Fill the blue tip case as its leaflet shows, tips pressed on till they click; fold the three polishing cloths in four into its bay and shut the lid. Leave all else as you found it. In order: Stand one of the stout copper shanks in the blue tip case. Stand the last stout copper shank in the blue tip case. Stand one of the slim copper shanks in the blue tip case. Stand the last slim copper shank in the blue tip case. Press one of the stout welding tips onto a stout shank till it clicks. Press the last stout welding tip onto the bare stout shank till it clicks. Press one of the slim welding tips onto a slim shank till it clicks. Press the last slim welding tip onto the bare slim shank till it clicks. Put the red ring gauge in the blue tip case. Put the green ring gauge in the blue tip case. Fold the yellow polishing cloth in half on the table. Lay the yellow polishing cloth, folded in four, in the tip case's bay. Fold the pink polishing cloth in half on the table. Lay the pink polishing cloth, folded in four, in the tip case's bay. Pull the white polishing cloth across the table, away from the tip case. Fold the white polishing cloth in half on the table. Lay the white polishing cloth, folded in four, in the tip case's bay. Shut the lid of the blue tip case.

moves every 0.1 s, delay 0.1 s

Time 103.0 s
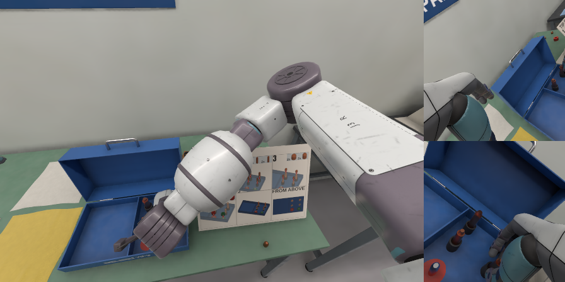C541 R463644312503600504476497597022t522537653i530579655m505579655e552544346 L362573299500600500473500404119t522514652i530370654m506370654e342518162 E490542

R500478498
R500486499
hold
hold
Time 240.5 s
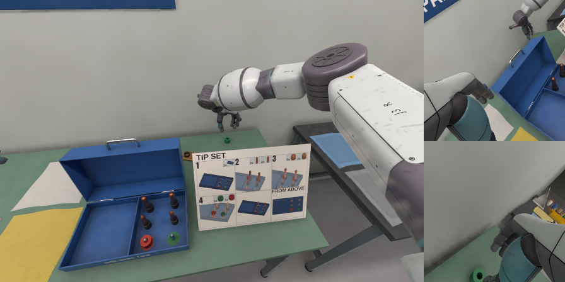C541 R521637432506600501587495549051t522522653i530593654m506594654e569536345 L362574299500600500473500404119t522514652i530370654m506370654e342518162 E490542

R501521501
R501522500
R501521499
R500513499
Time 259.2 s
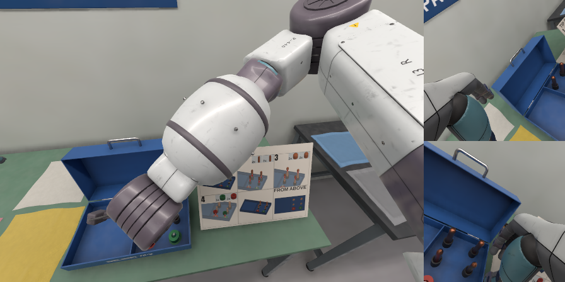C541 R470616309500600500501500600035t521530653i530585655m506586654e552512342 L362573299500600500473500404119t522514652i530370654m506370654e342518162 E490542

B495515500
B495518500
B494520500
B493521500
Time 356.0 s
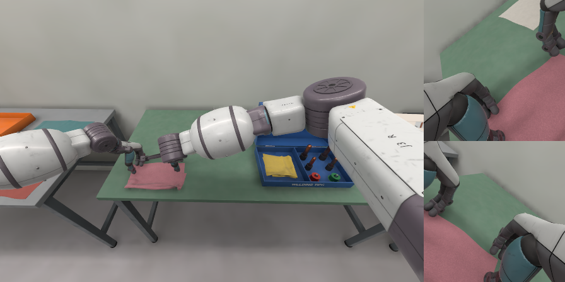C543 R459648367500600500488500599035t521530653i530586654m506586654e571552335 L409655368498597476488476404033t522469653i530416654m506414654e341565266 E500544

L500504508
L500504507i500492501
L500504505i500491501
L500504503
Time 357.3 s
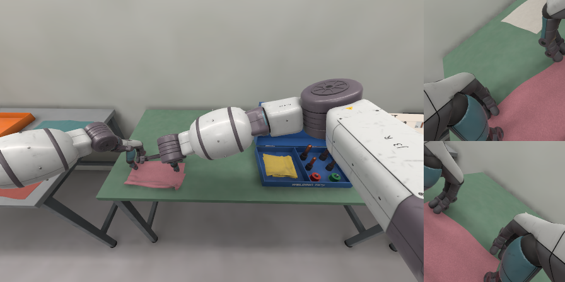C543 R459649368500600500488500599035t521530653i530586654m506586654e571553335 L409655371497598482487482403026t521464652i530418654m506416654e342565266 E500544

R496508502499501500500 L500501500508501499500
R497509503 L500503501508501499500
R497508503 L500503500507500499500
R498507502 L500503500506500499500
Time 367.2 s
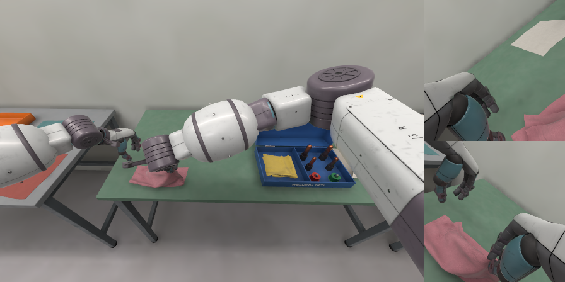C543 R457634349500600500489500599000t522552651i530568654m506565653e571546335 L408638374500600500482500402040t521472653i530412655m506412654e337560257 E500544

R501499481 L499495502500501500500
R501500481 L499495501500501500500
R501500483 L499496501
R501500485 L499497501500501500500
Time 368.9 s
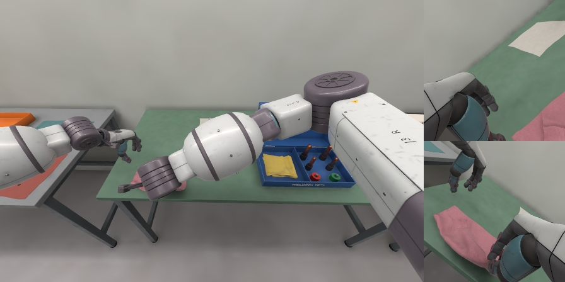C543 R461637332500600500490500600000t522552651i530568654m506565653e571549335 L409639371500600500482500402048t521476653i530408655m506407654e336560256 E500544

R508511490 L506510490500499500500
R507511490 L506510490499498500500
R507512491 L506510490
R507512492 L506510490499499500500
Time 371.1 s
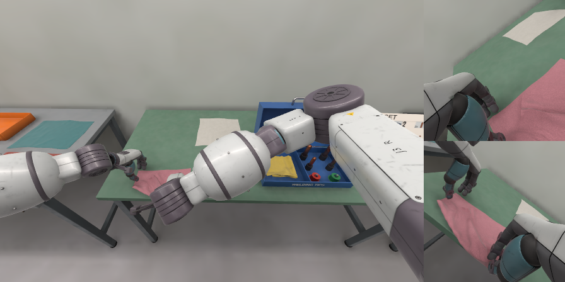C543 R468647324500600500490500600000t522552651i530568654m506565653e574556334 L416654356500600499490499400042t521473653i530411655m506410654e336565252 E500544

L501501499
hold
hold
L500501500
L500502500
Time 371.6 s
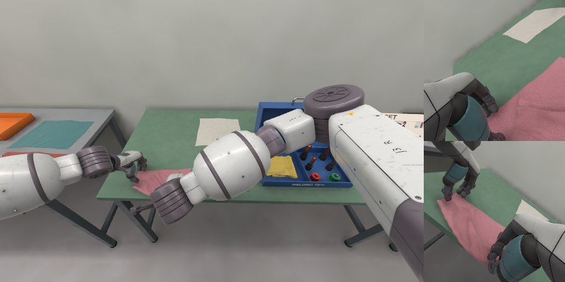C543 R468647324500600500490500600000t522552651i530568654m506565653e574556334 L417654356500600498491498400042t521473653i530411655m506410654e336565252 E500544

L500503500
L500503500
L500504500
L500504500
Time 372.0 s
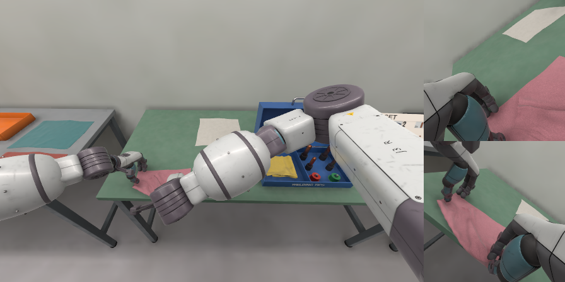C543 R468647324500600500490500600000t522552651i530568654m506565653e574556334 L416656356500600498491498400042t521473653i530411655m506410654e336565252 E500544

L500503500
L500503500
L500503500
L500504499
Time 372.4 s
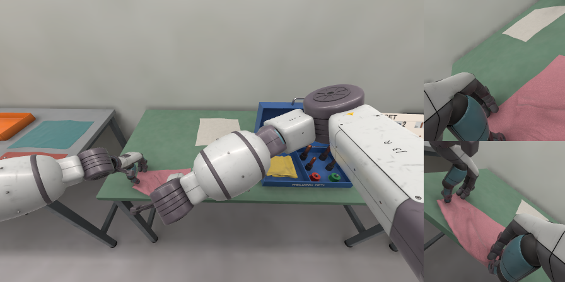C543 R468647324500600500490500600000t522552651i530568654m506565653e574556334 L417657356500600498491498400042t521473653i530411655m506410654e336566253 E500544

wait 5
Li501499500
hold
hold
R500500502 L500503500t500500501i500499500
R499501504
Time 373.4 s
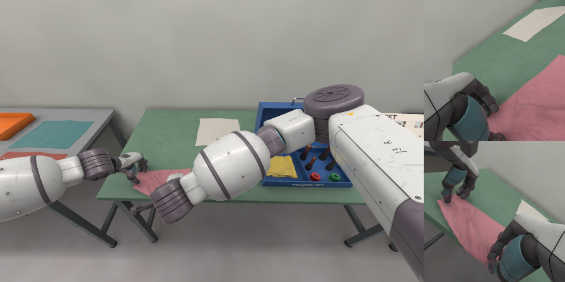C543 R468647324500600500490500600000t522552651i530568654m506565653e574556334 L416657356500600499492499400042t521473653i530411654m506410654e336566252 E500544

R499501507
R499502509
R499502512500500501500 Lt501501500
R498502513
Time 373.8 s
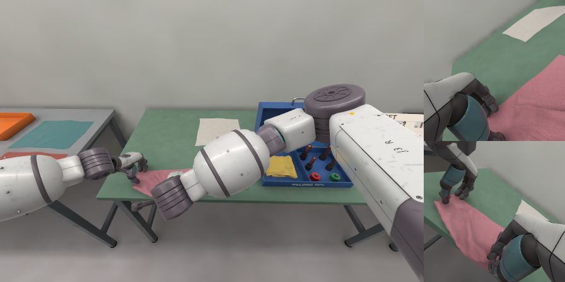C543 R468648327500600500490500600000t522552651i530568654m506565653e575556334 L417657356500600498491498400042t521473654i530411654m506411654e336566253 E500544

R498502513
R498502511
R499502508500499500500 Lm500501500
R499501505
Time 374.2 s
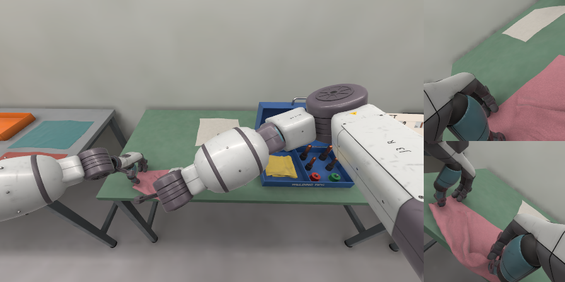C543 R467649332500600500490500599000t522552651i530568654m506565653e575556334 L417657356500600498491498400042t521473653i530411654m506411654e336566253 E500544

R500500503
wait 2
Lt501501499m500499500
hold
Rt501507497i500494497m500503500 Li500500501
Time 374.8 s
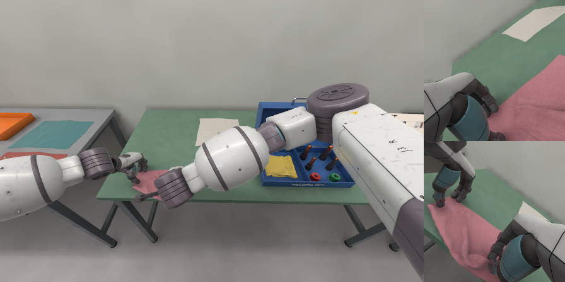C543 R467649333500600500489500599000t522552651i530568654m506565653e575555334 L417657356500600498491498400042t521473653i530411654m506411654e336566253 E500544

Rt500489501i500509500m500515501
Rt500476502i500519501m500522502 Lt500498500i500501500m500501500
Rt500473502i500521501m500519501 Lt499499501i500499500m500500501
Rt500483501i500514500 Lm500500501
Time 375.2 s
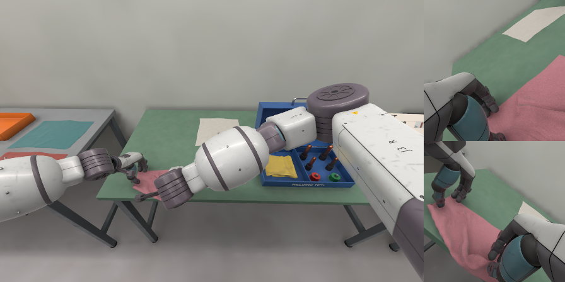C543 R467649333500600500489500599014t522543652i530576654m506578654e575556334 L417657356500600499491499400042t522474653i530411655m506411654e336566253 E500544

Rt500494500i500505500m500504500 Lm500499500
Li500499500
Lt500501500
Ri500499500
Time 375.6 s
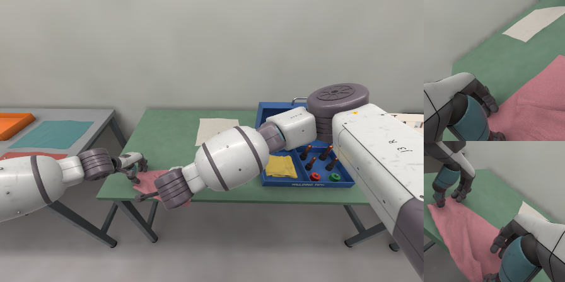C543 R467649333500600500489500599042t522527653i530589655m506589654e575556334 L417657356500600499491499400042t521473653i530411654m506411654e336566253 E500544

hold
hold
hold
Lt500502500
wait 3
Lm500501500
hold
hold
R500498501
R499495501 Lm500499500
R499490502 Lt499500500
R499487504500499500500
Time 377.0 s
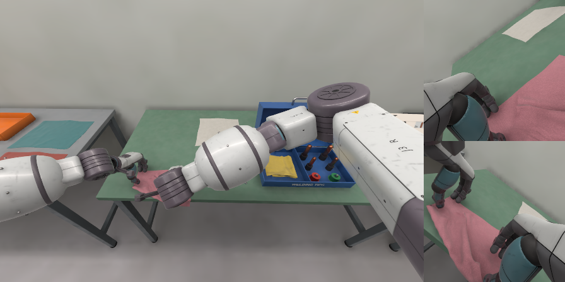C543 R467648333499600500489500599042t522527653i530589655m506589654e575555334 L417657356500600499491499400042t521474653i530411654m506411654e336566253 E500544

R499487509
R499489513500499499500
R498492518500498499500 Lt500499500
R498496521 Li500499501
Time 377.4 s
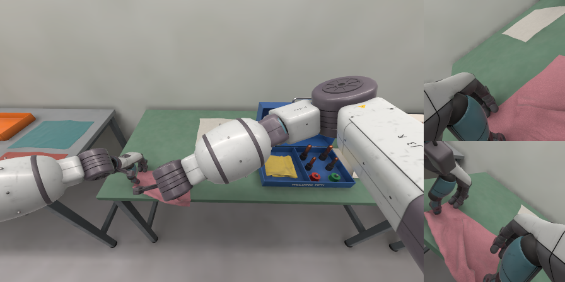C543 R466643336500600500488500599042t522527653i530589655m506589654e576551334 L417657356500600499491499400042t521474653i530411654m506411654e336566253 E500544

R498500522500499500500
R499501523500499500500
R498503523500499501500
R498505522500499501500
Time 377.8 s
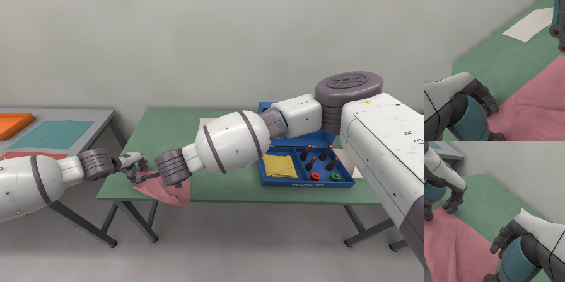C543 R465642345501600500486500599042t522527653i530589655m506589654e577549334 L417657356500600499491499400042t521473653i530411655m506411654e336566253 E500544

R498509520500499500500
R499512519e498502500
R499513516e497503500 Li500498500
R499512514
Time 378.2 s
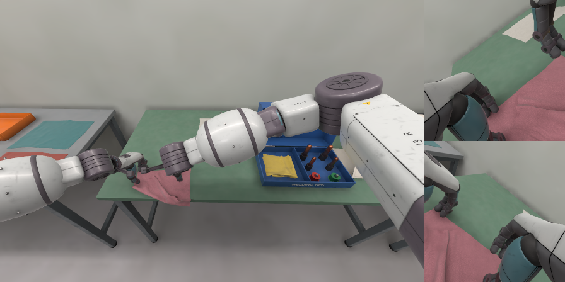C543 R465645354501600500485501599042t522527653i530589655m506589654e577549334 L417657356500600499491499400042t521473653i530411655m506411654e336566253 E500544

R499509510
R499505506 Li500498500
R500502503
hold
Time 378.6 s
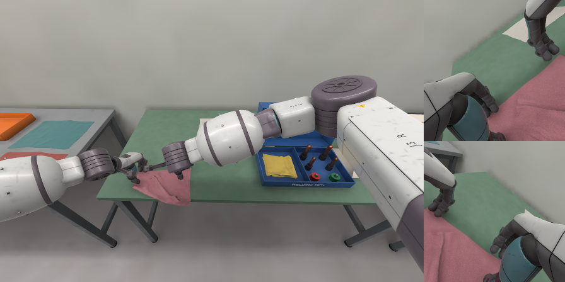C543 R464649358500600500485500599042t522527653i530589655m506589654e576551334 L417657356500600499491499400042t521473653i530411655m506411654e336566253 E500544

Lt501501500
R500500500499500500500
hold
hold
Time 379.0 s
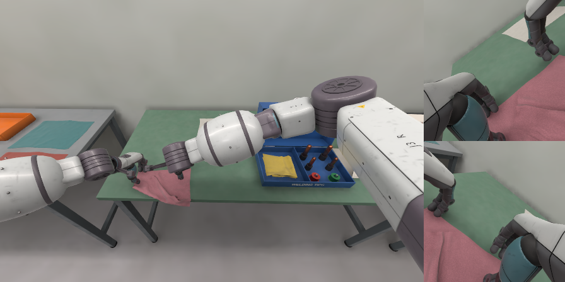C543 R464649358500600499485501599042t522527653i530589655m506589654e576551334 L417657356500600499491499400042t522473653i530411654m506411654e336566253 E500544

R500502501
R500503501
R499506501
R499508501501500500500
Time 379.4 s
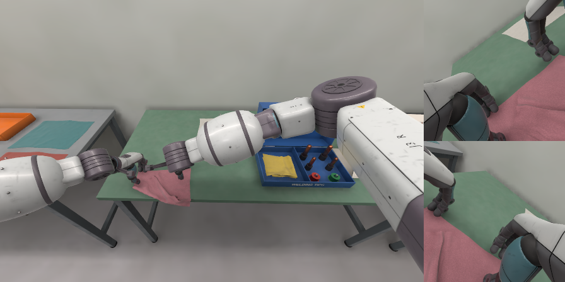C543 R464650359500600499485501599042t522527653i530589655m506589654e576552334 L417657356500600499491499400042t522473653i530411654m506411654e336566253 E500544

R500510501
R500509502
R500507502
R500504501500499501500 Lt499500500
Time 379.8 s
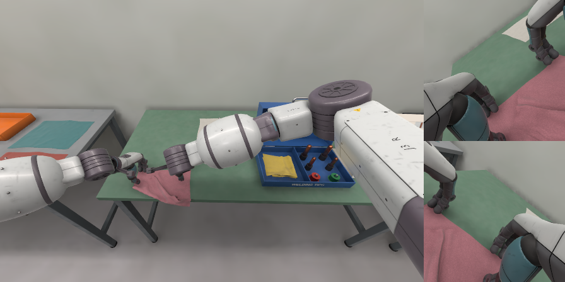C543 R464653359500600500485500599042t522527653i530589655m506589654e576554334 L417657356500600499491499400042t522473653i530411654m506411654e336566253 E500544

R499502500
Li500499500
hold
Li500499500
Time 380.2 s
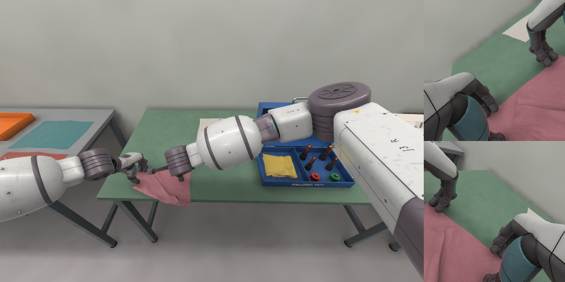C543 R464654359500600500484500599042t522527653i530589655m506589654e576555334 L417657356500600499491499400042t521473653i530411654m506411654e336566253 E500544

Li500499501
R500502501
R500503501 L499503500500500500500
R500504500
R500503500 L499504499500500501500
R500503500
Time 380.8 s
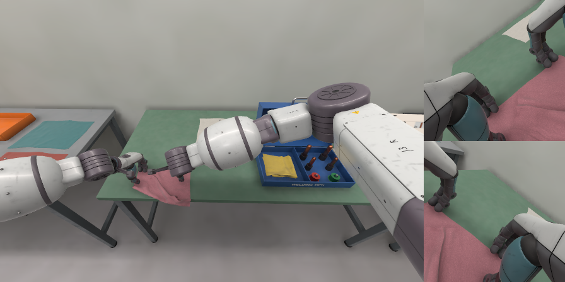C543 R464655359500600500484500599042t522527653i530589655m506589654e576555334 L417657356500600499491499400042t521473653i530411655m506411654e336566252 E500544

R500504501 Lt501500500i501499500
R500504500 L499503500
R500504500
L500504500
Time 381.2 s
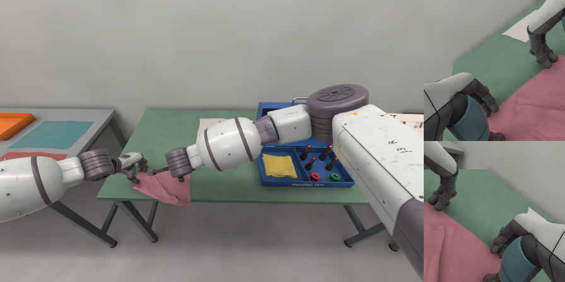C543 R464656359499600500484500599042t522527653i530588654m506589654e576556334 L416657356500600500491500400042t521473653i530410655m506411654e336566252 E500544

R500504500i500501500
L500503500i499500500
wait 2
Lt500501501
hold
Rt500501501i500501501 L499504500
Li500501500
hold
R500504500t500502500i500499500m500498500 Lt500498500i500502500m500501500
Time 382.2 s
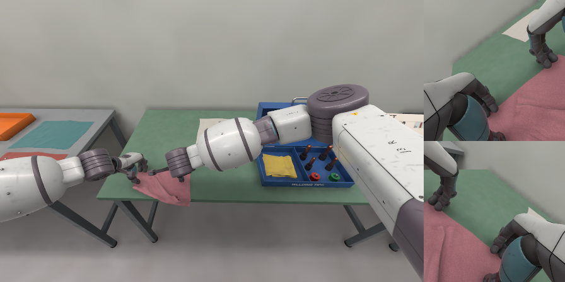C543 R464656359499600500484500599041t521527654i530589655m506589654e576556334 L416657356500600499491499400041t521472654i530411655m506411654e336566253 E500544

Rt500506500i500495500m500495500 Lt500494500i500505500m500505500
Rt500507500i500494500 Li500505500
R500503500i500494500m500495500 L499503501t500494500i500506500m500505500
Rt500507499i500494500m500495500 Lt500493499i500506500m500505500
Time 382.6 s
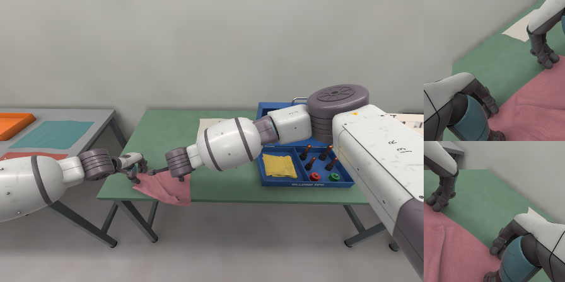C543 R464656359499600500484500599033t521531654i530584655m506584654e576556334 L416657356500600499491499400035t521470654i530415655m506415654e336566253 E500544

Rt500507499i500494500m500495500 Lt500493499i500506500m500505500
R500504501t500506499i500494500m500495500 Li500506500m500505500
Rt500504500i500494500m500495500 Lt500496500i500506500m500505500
Rt500504500i500494500m500495500 L500504499t500497500i500506500m500505500
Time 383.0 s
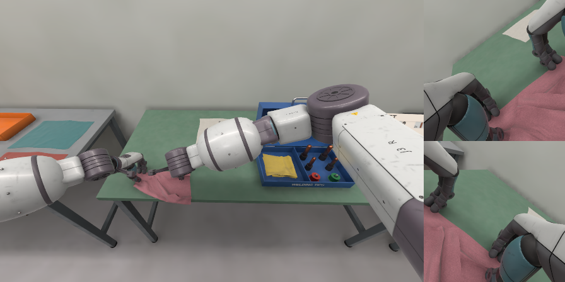C543 R464656359499600500484500599019t521538653i530577655m506578654e576556334 L417657356500600499491499400022t522463653i530421655m506421654e336566253 E500544

Ri500494500m500495500 Lt500496500i500506500m500505500
Rt500505500i500494500m500495500 Lt500496500i500507500m500505500
Rt500505500i500494500m500495500 L499504500t500495500i500507499m500505500
R501504500t500505500i500494500m500495500 Lt500496500i500507499m500505500
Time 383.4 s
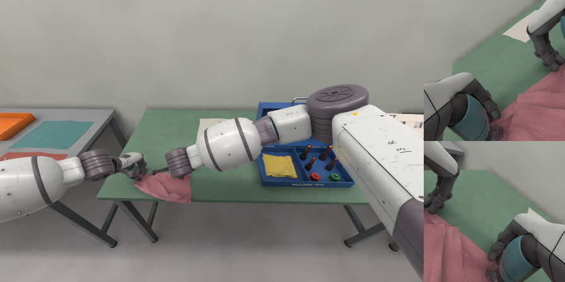C543 R464656359499600500484500599009t521542653i530570655m506572655e576556334 L417657356500600500491500400011t522459653i530429655m506427654e336567253 E500544

Rt500505500i500494500m500495500 Lt500495500i500506500m500505500
Rt500505500i500494499m500495500 Lt500495500i500505500m500505500
Rt500506500i500495499m500495500 L499503501t500495500i500506500m500505500
Rt500506500m500495500 Lt500494500m500505500
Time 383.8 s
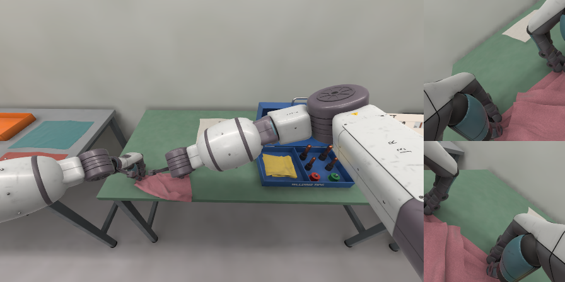C543 R464656359499600500484500599000t522546654i530563655m506566655e576556334 L417657356500600499491499400000t522455654i530436655m506433655e336566253 E500544

Rt500507499m500495499 Lt500493500m500505500
Rm500499500 L499504501t499492499m500504500
Rt501513496i499492497m500497498 Lt499490499
R500504501t502521492i499486494m501495497 Lt500486495i499507497m500503498
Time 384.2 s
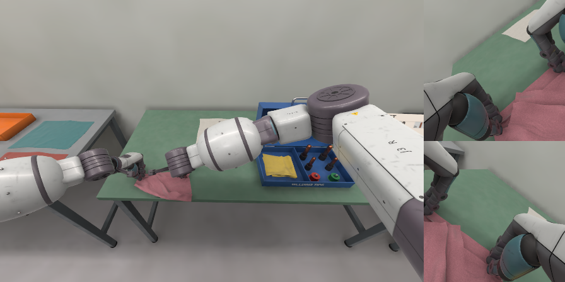C543 R464656359499600500484500599000t522549654i530562655m506562655e576556334 L417657356500600499491499400000t522453655i530436655m506439655e336566253 E500544

Rt503527489i499482492m501493496 L499504502t502477492i499514495m500506497
Lt503470488i499519492m501509495
L499503501
Lt503472489
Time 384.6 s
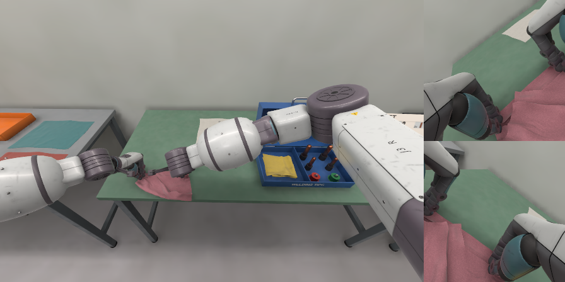C543 R464656359499600500484500599000t520550654i525563655m506561654e576556334 L417657356500600499491499400000t522450654i532439655m506439655e336566253 E500544

Ri503482493
hold
L499504500i495512494
hold
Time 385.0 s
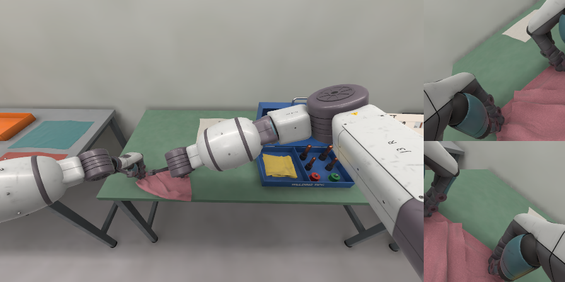C543 R464656359499600500484500599000t519550654i525562654m506561654e576556334 L417657356500600499491499400000t521449654i533441654m506438655e336566253 E500544

R501504501
Li498515493
hold
Rt505526490
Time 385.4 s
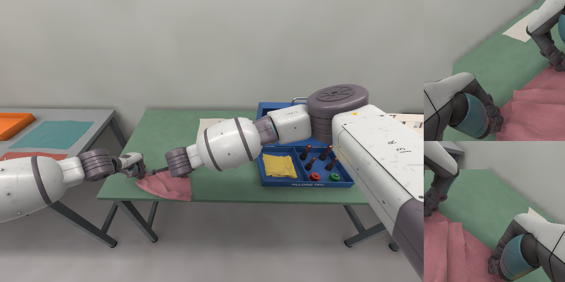C543 R464656359499600500484500599000t519550654i526562654m506561654e576556334 L417657356500600499491499400000t521448654i534441654m506438655e336567253 E500544

Li493511495
hold
Li494512495
L499504501i499517493
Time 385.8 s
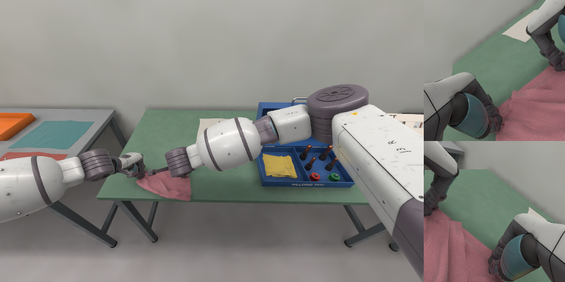C543 R464656359499600500484500599000t518550653i526562654m506559653e575556334 L417657356500600499491499400000t520448653i529438655m506438655e336566253 E500544

hold
R501504500
Li493510495
hold
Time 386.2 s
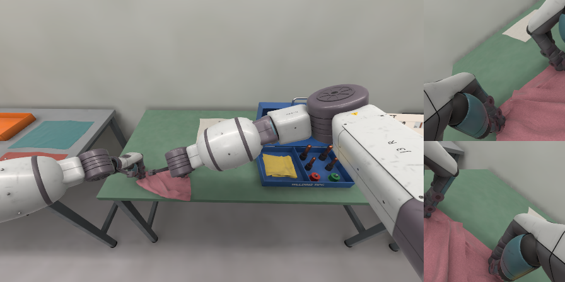C543 R464656359499600500484500599000t519550653i526562654m506559653e576556334 L417657356499600499491499400000t521447653i535444653m506438655e336567253 E500544

hold
L499503500i498515493
hold
hold
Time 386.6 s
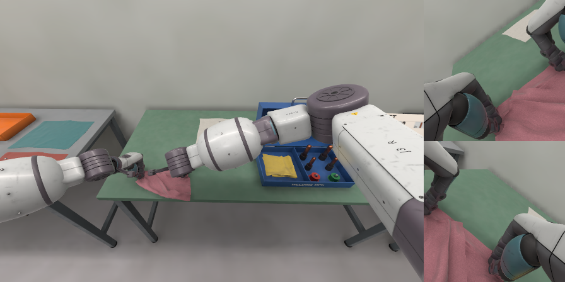C543 R464656359499600500484500599000t519550653i526562654m506559653e576556334 L417657356499600499491499400000t518448653i528440654m506437655e336567253 E500544

Lt507475490
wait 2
R501502500 L499501500
R501500500 L500499500
R500496500 L500496501
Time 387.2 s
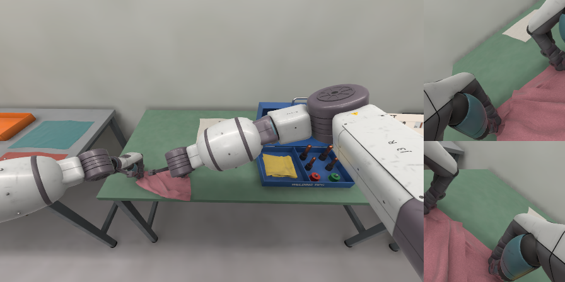C543 R464656359500600500484500599000t519550654i526562654m506559653e576556334 L417657356499600499491499400000t515448653i527440654m506437655e336566252 E500544

R500492500 L500492500
R500489500 L500489500
R500489500 L500489500
R500490500 L500490500
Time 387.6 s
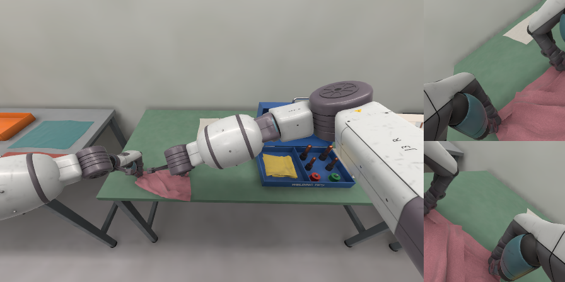C543 R464652359499600500484500599000t519550654i526562654m506559653e576554334 L417653356500600499491499400000t515448653i527440654m506437656e336565252 E500544

R500492500 L500491500
R500495500
Rt503501499i504501500m500505501 Lt506501501i503496501m500499499
Ri504503500
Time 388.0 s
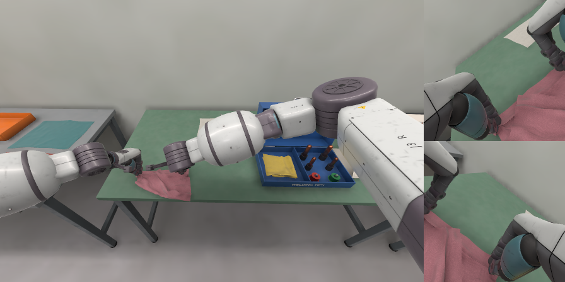C543 R464649359500600500484500599000t519550654i526562654m506559653e577552334 L417650356499600499491499400000t515448653i527440654m506437656e335564251 E500544

Rt502501499i504503500 L500500500
Rt502507498i501500499m500501500 Lt504500500i501498500
Rt501505499i501502500 Lt503499499m500501499
Ri500502500
